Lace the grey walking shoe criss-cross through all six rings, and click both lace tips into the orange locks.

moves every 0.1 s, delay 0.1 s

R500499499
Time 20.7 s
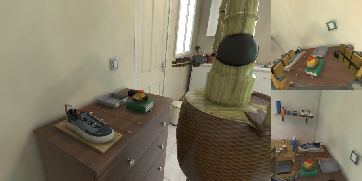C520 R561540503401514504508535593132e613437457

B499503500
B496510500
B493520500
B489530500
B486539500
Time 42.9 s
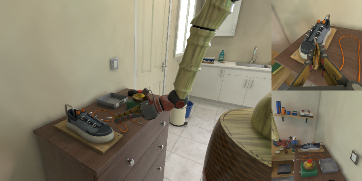C520 R478590401409541507508500600003e565464369

R498502498
hold
hold
hold
hold
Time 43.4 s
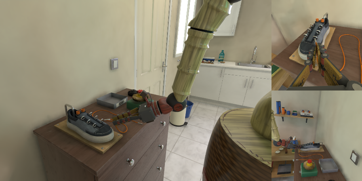C520 R476592401409541511512500599003e563465368

hold
R499499499
R498499500
R497500500
R497500500
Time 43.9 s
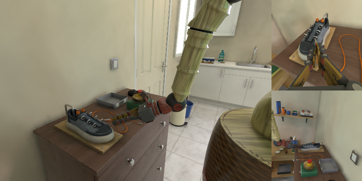C520 R476592401409541511512500599003e563466368

R497500500
R496499500
R495500500
R495500500
hold
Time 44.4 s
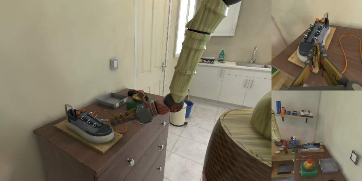C520 R473593401409541511512500599003e561467368

hold
hold
hold
hold
hold
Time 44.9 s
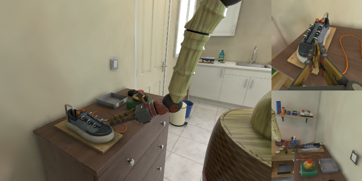C520 R472593401409541511512500599003e561467368

hold
hold
R500498502e496500503
R498498504
R497497506501497498500
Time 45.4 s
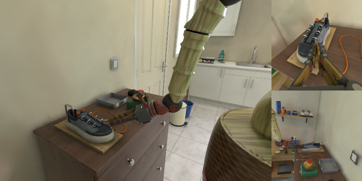C520 R472593402409541511512500599003e560467369

R498498505501493495500
R499496504500489492500
R500497503500487491500
R499496504501486491500
R500497503501486490500
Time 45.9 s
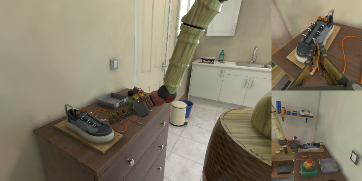C520 R471592404413549500499499600003e560463373

R499496504501486490500
R499496503500486490500
R498496503501487490500
R498496502502487490500
R497497501503487491500
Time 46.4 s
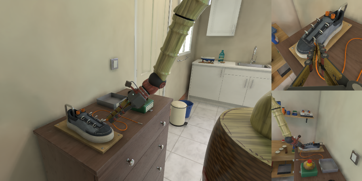C520 R470592407426565480473499596003e556457380

R497497501504487491500
R496496500504487490500
R496496500504487490500
R497497499505490489500
R498497498506492489500
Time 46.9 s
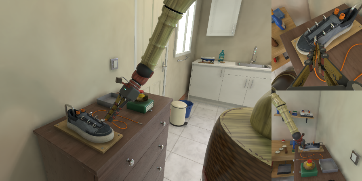C520 R468591408444577470452500588003e550453383

R498495496507496487500
R499496496507499487500
R499499496504501493500
R500503497500501500500
R501504498498500503500
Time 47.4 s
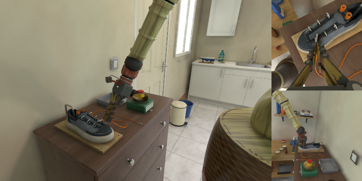C520 R466590406459588476449500586003e544447380

Re491500508
R500499499500500501500
hold
hold
hold
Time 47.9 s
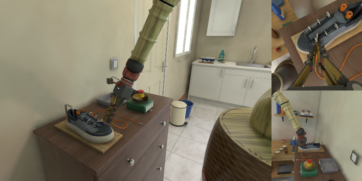C520 R466592406457587474449500586003e543448382

hold
hold
hold
hold
hold
hold
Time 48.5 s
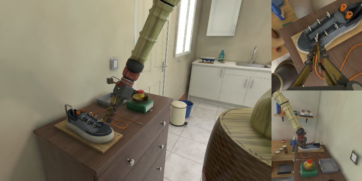C520 R466592406457587474449500586003e543448382

hold
R501498499500500500508
hold
hold
hold
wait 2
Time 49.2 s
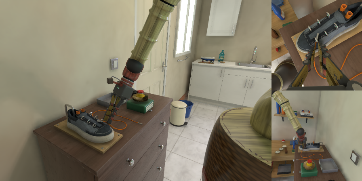C520 R466592406457587474449500586012e543448382

hold
hold
R503501500
R505503501500500500488
R505503501
hold
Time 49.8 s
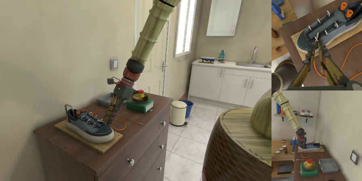C520 R467592407457587474449500586011e543449382

hold
hold
hold
Re495498503
hold
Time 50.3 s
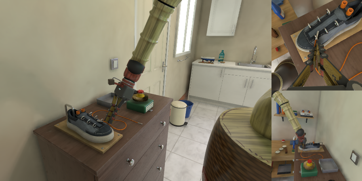C520 R467593407457587474449500586000e543449382

hold
R500497499500498500500
R498495498500496500500
R497494498500495500500
R497495498500495500511
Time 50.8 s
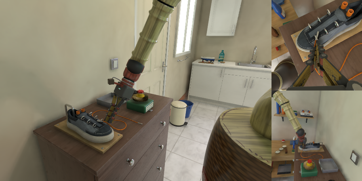C520 R467593407458587473447500585000e543449383

R498496499
hold
hold
hold
hold
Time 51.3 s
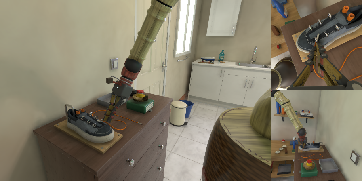C520 R466591407459587471443501582003e542449383

hold
hold
R502494500
R504488501
R505481501
